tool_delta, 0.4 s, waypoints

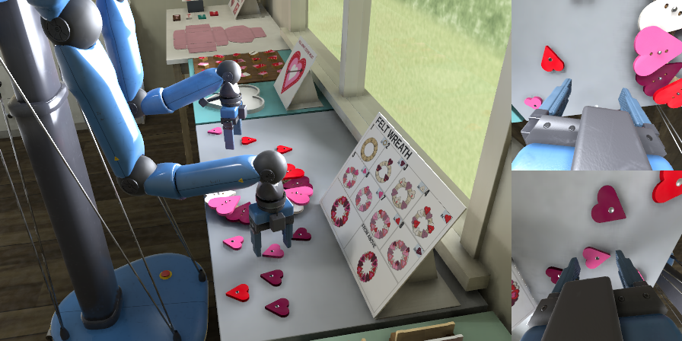R 8 768 883, 0 100 0, -93 0 -37, 68. L -102 729 1370, 0 100 0, -20 0 -98, 90. Base. Camera 795, -2 53 85, 100 4 0

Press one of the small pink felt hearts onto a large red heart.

R500500512500500500475 L500500500 B500500500
